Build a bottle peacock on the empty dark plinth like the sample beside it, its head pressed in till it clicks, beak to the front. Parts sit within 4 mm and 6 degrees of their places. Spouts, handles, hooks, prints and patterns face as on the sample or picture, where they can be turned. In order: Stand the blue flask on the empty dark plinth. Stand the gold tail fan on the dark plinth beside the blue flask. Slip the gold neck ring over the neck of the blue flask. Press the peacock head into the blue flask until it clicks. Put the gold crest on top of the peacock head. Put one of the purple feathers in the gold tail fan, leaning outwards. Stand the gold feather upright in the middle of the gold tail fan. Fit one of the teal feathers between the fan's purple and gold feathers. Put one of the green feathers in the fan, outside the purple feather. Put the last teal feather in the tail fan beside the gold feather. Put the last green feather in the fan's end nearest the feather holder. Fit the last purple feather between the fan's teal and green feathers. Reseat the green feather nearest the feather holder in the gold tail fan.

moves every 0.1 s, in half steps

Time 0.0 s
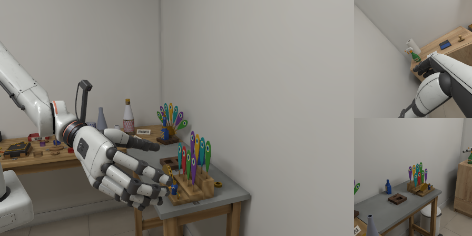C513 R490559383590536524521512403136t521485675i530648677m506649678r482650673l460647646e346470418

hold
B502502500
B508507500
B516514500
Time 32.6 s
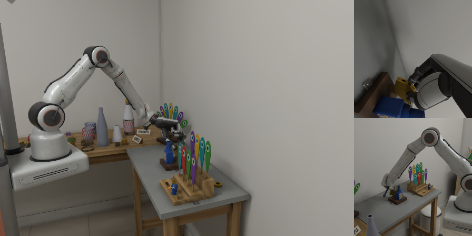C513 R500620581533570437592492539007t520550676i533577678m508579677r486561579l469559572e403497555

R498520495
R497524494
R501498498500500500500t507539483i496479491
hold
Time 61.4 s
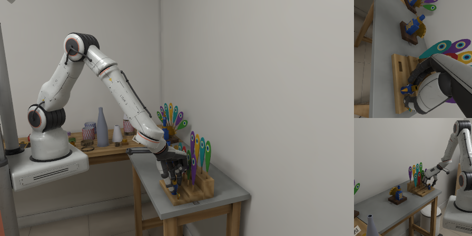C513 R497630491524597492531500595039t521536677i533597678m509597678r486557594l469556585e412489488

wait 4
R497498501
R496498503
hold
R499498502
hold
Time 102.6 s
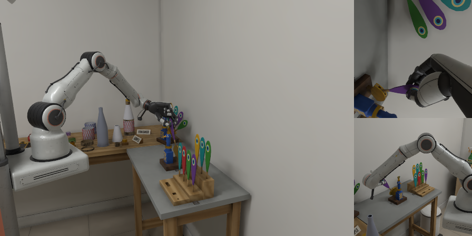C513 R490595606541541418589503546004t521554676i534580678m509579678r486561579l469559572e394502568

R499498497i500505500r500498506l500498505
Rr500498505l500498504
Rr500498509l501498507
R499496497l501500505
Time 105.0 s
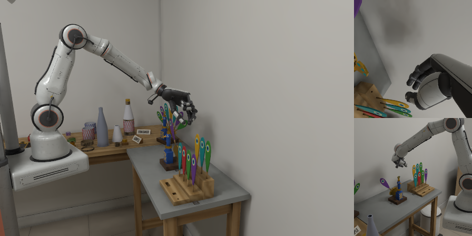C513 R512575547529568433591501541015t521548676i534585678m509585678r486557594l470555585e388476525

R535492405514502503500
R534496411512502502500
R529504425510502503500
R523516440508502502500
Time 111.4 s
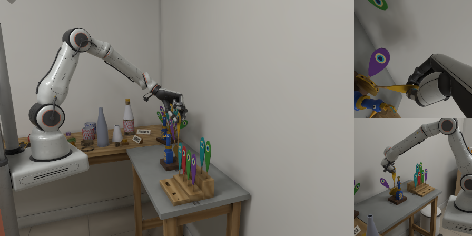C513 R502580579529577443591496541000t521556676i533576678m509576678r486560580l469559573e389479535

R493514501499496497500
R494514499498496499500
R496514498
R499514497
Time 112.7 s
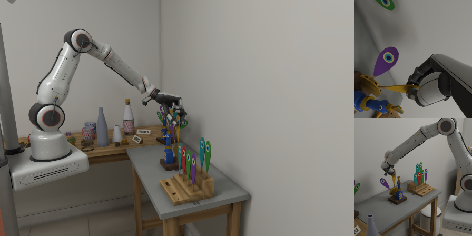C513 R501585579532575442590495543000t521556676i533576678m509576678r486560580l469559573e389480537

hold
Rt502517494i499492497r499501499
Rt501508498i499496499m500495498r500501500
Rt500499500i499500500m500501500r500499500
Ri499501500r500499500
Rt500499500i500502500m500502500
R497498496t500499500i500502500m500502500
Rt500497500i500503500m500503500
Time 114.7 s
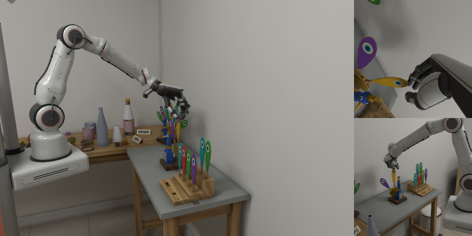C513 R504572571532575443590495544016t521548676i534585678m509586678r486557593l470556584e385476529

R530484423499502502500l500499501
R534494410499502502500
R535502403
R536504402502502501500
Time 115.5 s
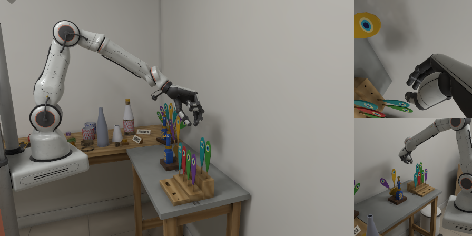C513 R519572530527577442591498541016t521548676i534585678m509586678r486557594l470555585e386474518

R532508410
R530516423500502500500
R522526441
R514536460498502499500
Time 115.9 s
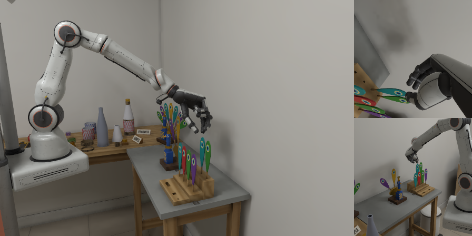C513 R526576513526577442592499539016t521548676i534585678m509586678r486557594l470555585e390476514

R507546474
R505550487
R503550490
R501544494
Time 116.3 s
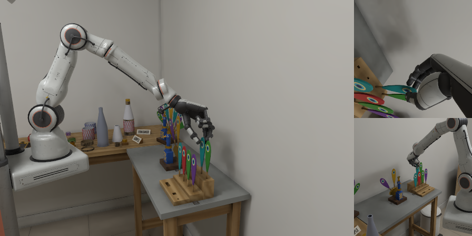C513 R527587509525577441592499539016t521548676i534585678m509586678r486557594l470555585e397478515

R500534496
R499522497
R499508497
hold
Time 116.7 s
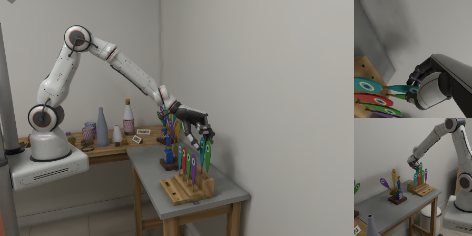C513 R528593508525577441592499539016t521548676i534585678m509586678r486557594l470555585e400480515

hold
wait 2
R497498501
R496498503
hold
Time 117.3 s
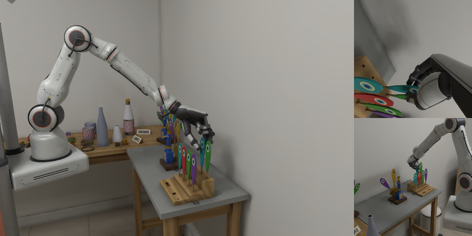C513 R527593509526577441592499539016t521548676i534585678m509586678r486557594l470555585e399479515

hold
Rm500499499
Rt500504500i500495500m500494499
hold
Rt500504500i500495500
Rt500504500i500495500m500496500
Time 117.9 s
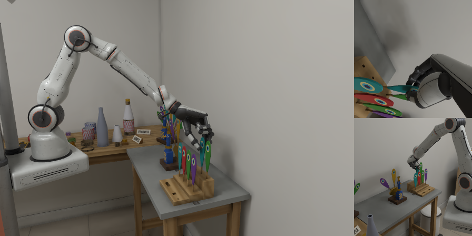C513 R527593509526577441592499539007t521552676i534580678m509580677r486557594l470555585e399479515

Rt500504500i500495500m500496500
Rt500504500i500495500m500496500
Rt500499500i500499500m500499500
Rt501507498i499497499m500498499r500500498l501501498
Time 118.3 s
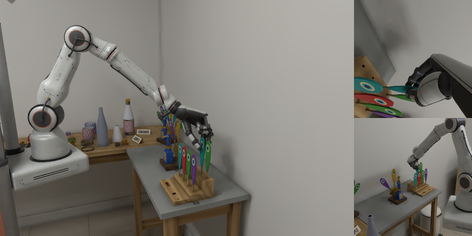C513 R527593509526577441592499539002t521553677i534576679m509577678r486557594l470555585e399479515

Rt502515495i498494497m499494497r500500496l501501496
Rt502521492i497491496m499492495r500500496
R498494499t502519493m499492496r500500496l501501496
R498490499i498490496m500491496r500500496l501501496
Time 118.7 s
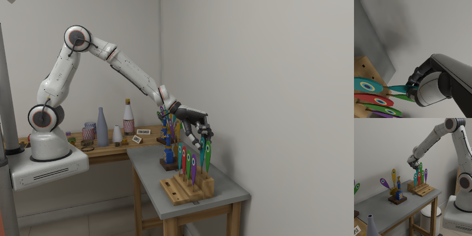C513 R527593509525577441592499539000t521556676i533576678m509576677r486557589l470556581e399479515

R498480499r500500496
R496472498r500501496l500501497
R496462500r500501496l500501497
R497454501
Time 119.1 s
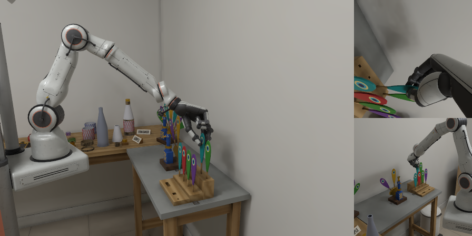C513 R527587508526577441592499539000t522556676i534576678m510576677r486558584l470558576e396478514

R499450506r499501496l500501497
R499450515498500499500
R499450531496500498500
R499446549493500496500r500502498l500501498
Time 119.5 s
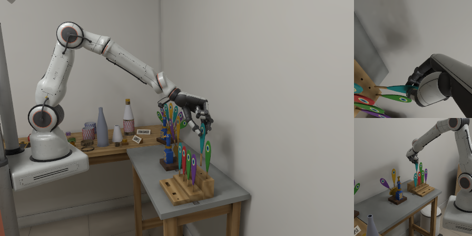C513 R528576512527576440592499539000t522556676i534576678m510576677r486558581l469559573e392476515

R496452568490500497500
R491462581490500497500
R484474589493500496500
R475484593494500494500
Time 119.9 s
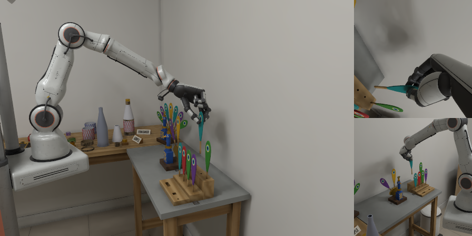C513 R526568529529571436592499539000t522556676i534576678m510576677r486560579l469560572e391476520

R469492592493500496500
R466498593493500496500
R465500595495500497500
R465502597495500497500
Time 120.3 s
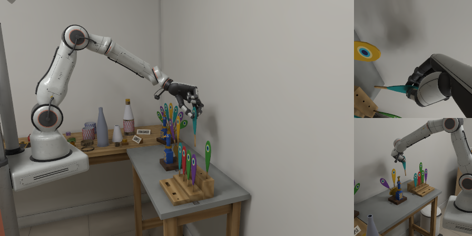C513 R520567550531567432592498539000t522556676i534576678m510576677r486560579l469560572e391478527

R465500595495500497500
R464500594494500499500
R464500594494498499500
R465502592495498497500
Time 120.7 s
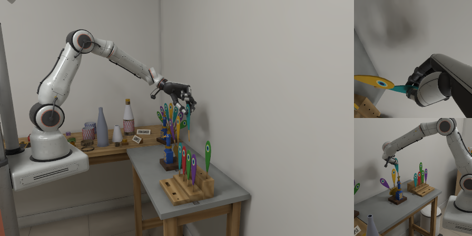C513 R514567569532563430592498540000t522556676i534576678m510576677r486560579l469560572e392481537

R459506589493500496500
R457514586493500496500
R452524577491500495500
R451530562491500495500
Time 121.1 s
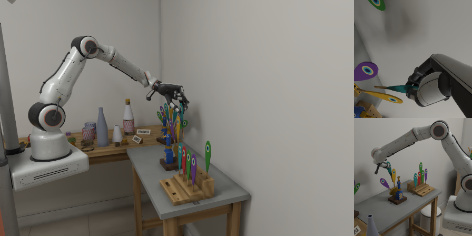C513 R505569589534558426592497540000t522556676i534576678m510576677r486560579l469560572e393487548

R454534544493500496500
R462536525495500497500
R471532507
R480526494
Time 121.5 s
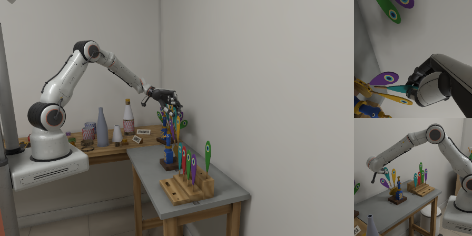C513 R496576597536553423591497540000t522556676i534576678m510576677r486560579l469560572e392490555

R490518490500500500500
R496512491
R497506494
hold
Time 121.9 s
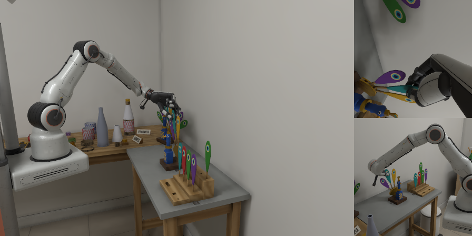C513 R494580596536553423591496541000t522556676i534576678m510576677r486560579l469560572e391490555

R499498497
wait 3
Ri498491497r499501500
R500498496
hold
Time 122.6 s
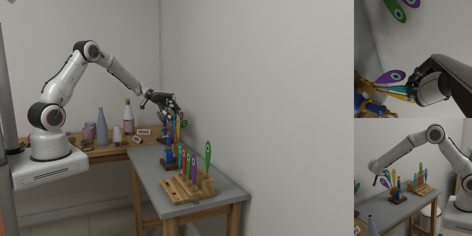C513 R494580596536553423591497540000t522556676i534576678m510576677r486560579l469560572e391490555

hold
hold
R501500498
R502500496
R500502496
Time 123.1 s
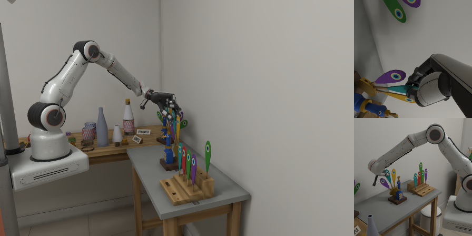C513 R494581596536553423591497540000t522556676i534576678m510576677r485561579l469560572e392490555

R500504496
R500504496
R501504494
R501506494
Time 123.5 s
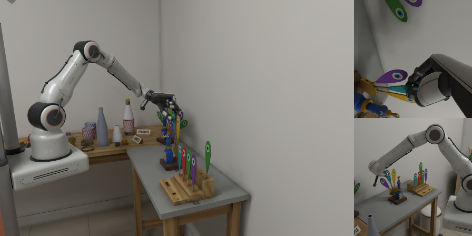C513 R494582595536553423591496540000t522556676i534576678m510576677r485561579l469560572e392491555

R501508494
R501512494
R501512494
R501512494
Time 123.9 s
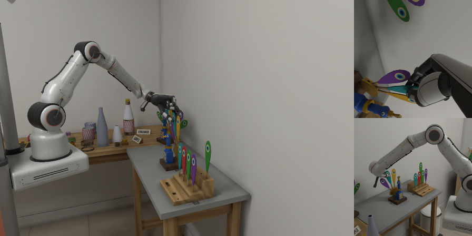C513 R495584595536553423591496540000t522556676i534576678m510576677r485561579l469560572e392491556

R501512494
R500512491
R500512491
R501512494
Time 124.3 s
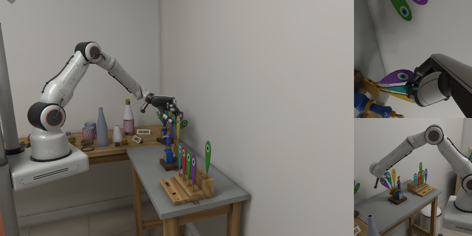C513 R495586594536553423591496540000t522556676i534576678m510576677r485561579l469560572e393492556

R501514494
R499514493
R499512493
R501510494
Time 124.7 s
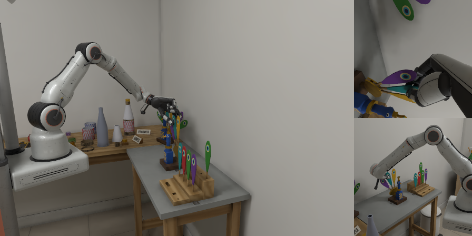C513 R495588594536553423591496541000t521556676i534575678m510576677r485561579l469560572e393492556

R499498497
Rm498490495
hold
hold
hold
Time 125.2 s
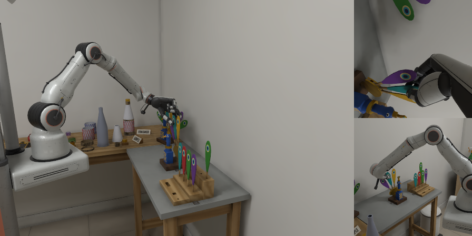C513 R495588594536553423591497540000t521556676i534576678m508576677r485561579l469560572e393492556

hold
R499498497t502510497i499495498m500495497
Rt500501500i500499500m500499500
Rt500499500i500501500m500501500
Rt500499500i500502500m500502500
Rt500498500i500502500m500502500
Rt500498500i500503500m500503500
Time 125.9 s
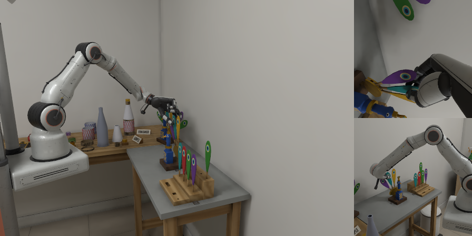C513 R495588594536553423591497540004t521553676i535578678m509579678r485561579l469560572e393492556

Rt500494500i500507500m500506500r500498503l500499502
Ri499506500r500497509l501497508
Rr500499507l501498505
Rr500499504l501498508
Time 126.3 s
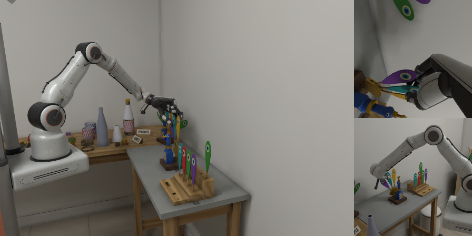C513 R495588594536553423591497540015t521548676i534585678m509584678r486558587l469557578e393492556

R499494497m500501500r500500503l501499506
R500488496
R500474496r500500503
R501458494r500500503
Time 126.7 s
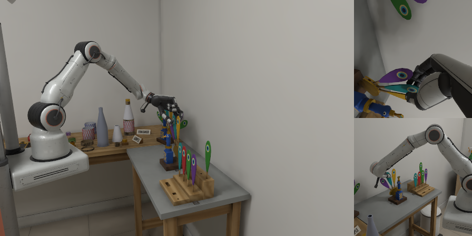C513 R495584593536553423591497541016t521548676i534585678m509585678r486558590l470556584e393491555

R502444492r500500503l500499501
R506436489502500496500
R512432490505498491500r500499502
R519432490508498486500l501500500
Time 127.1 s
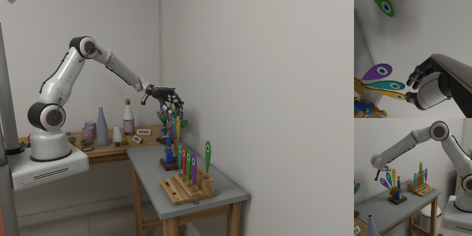C513 R497572592538553425591493541016t521548676i534585678m509585678r486557593l469555585e390486550

R528434490511498479500
R534438491515496472500
R537440490517494468500
R537440490518494466500
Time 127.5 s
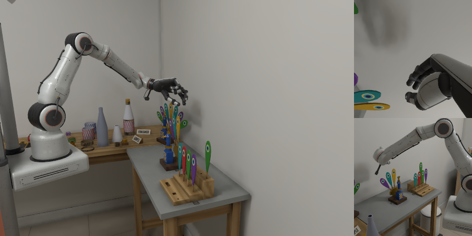C513 R505558591551552432586471542016t521548676i534585678m509585678r486557594l470555585e388483544

R538440493518492466500
R536440496517490468500
R534438500517488468500
R532436503517484468500
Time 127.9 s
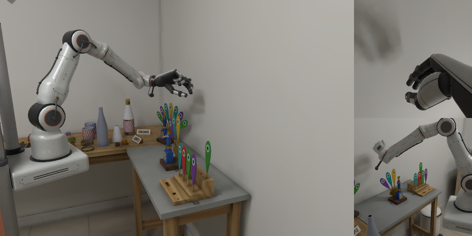C513 R515543591570545444571443542016t521548676i534585678m509585678r486557594l470555585e387480540

R529434504518482471500
R529432504518482471500
R528436506517480473500
R524438510516476474500
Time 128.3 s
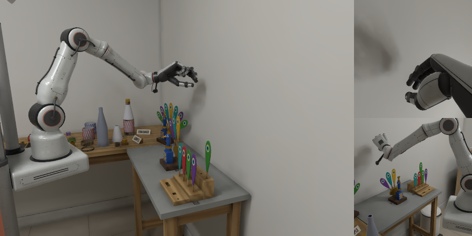C513 R521530594583537458553427542016t521548676i534585678m509585678r486557594l470555585e386479536

R518440512515474476500
R513442514516472479500
R510446515515470481500
R507450517514468482500
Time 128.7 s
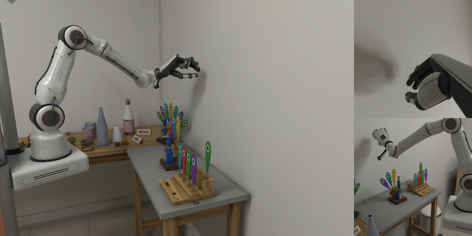C513 R526515599596524484529414542016t521548676i534585678m509585678r486557594l470555585e386477531

R504456518512468486500
R500462516508466489500
R494468515507464490500
R492478516506462497500
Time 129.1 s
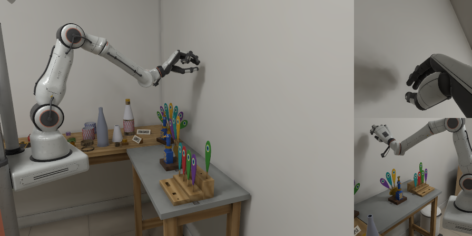C513 R526507605598518510512410542016t521548676i534585678m509585678r486557594l470555585e386476527

R490488515504462500500
R487496511501462503500
R486506506498464508500
R486518501495466513500
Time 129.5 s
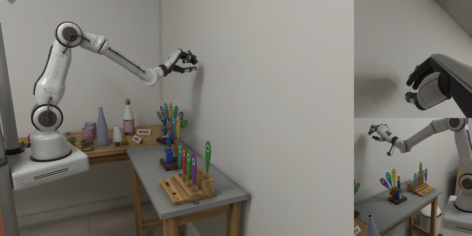C513 R523508609591522536504410544016t521548676i534585678m509585678r486557594l470555585e385475523

R485528494493466517500
R487536486491470520500
R489542478490474524500
R490550472486476526500
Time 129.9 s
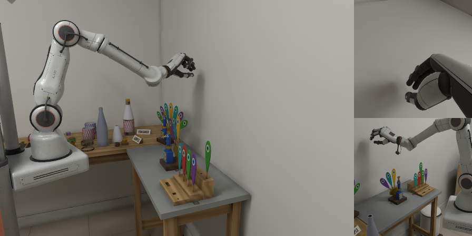C513 R519518607576538552508414551016t521548676i534585678m509585678r486557594l470555585e385474519

R492556464485482528500
R493562453484486530500
R495562445483490532500
R500564436480494533500
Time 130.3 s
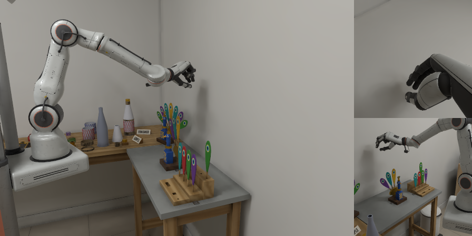C513 R517533597559560553521424562016t521548676i534585678m509585678r486557594l470555585e386474515

R502562433479498532500
R504560428479502532500
R506558424481506531500
R506554420481510528500
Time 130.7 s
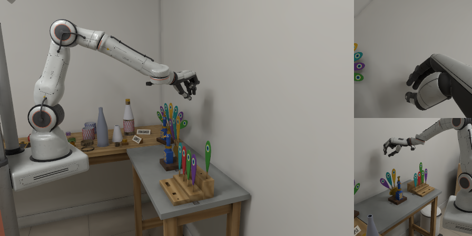C513 R518548580544579543539441571016t521548676i534585678m509585678r486557594l470555585e387474512

R508550416480514525500
R509546414480516525500
R510546413481516524500
R511540411482518522500
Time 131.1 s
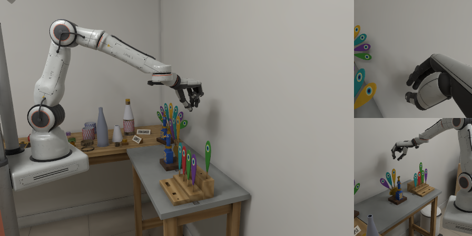C513 R519559560531591527556459572016t521548676i534585678m509585678r486557594l470555585e389475510

R512534409483520520500
R513530407482520517500
R514528406481522515500
R516526406481524515500
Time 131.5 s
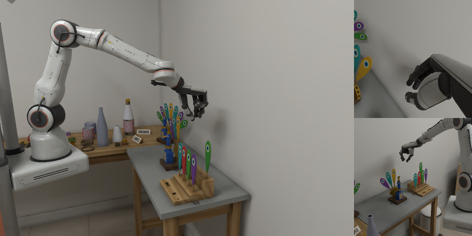C513 R522567539521597511572477565016t521548676i534585678m509585678r486557594l470555585e391475508

R518522406482524513500
R522516407483524511500
R523512406484526509500
R527510403483528507500
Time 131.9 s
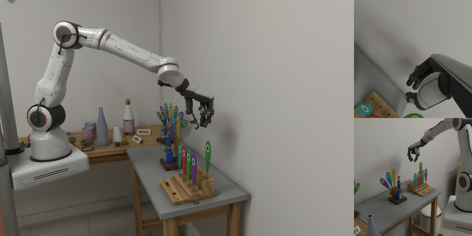C513 R526571519514599499584489554016t521548676i534585678m509585678r486557594l470555585e394477505

R526510409484526505500
R523516419485522503500
R516516445487514502500
R507508474493506501500
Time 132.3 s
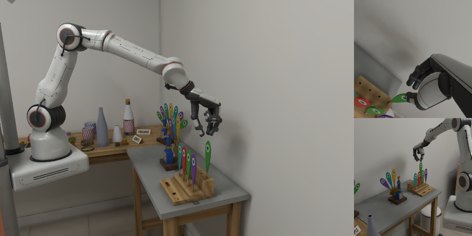C513 R531574500508599487592497540016t521548676i534585678m509585678r486557594l470555585e399479503

hold
hold
R495498504498500499500
R496498503
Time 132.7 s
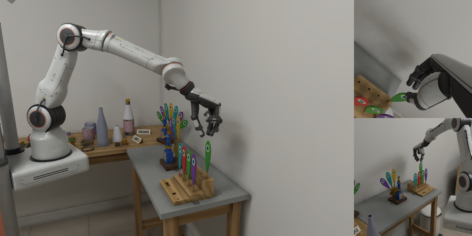C513 R531574500509599486592498539016t521548676i534585678m509585678r486557594l470555585e399479503

hold
R500506496
R504526484497504501500
R506544476
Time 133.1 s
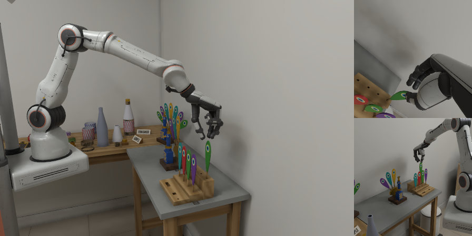C513 R531577499508599485592498538016t521548676i534585678m509585678r486557594l470555585e400480503

R505554482
R502552488500502500500
R500546491
R501534494
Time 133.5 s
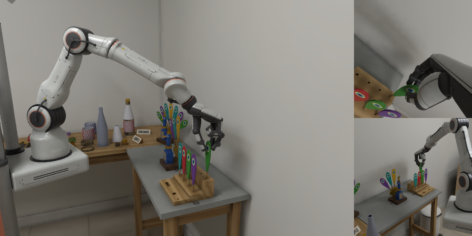C513 R532588495507599485593499537016t521548676i534585678m509585678r486557594l470555585e405482501

R499524497
R498512499
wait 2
R497498501
hold
